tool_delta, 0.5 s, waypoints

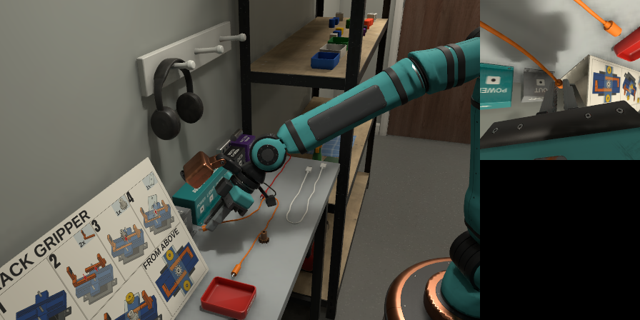R -91 605 856, -64 74 -20, 29 -1 -96, 12. Camera 682, -1 45 89, 100 3 0

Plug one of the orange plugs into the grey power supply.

R508486515533496534488
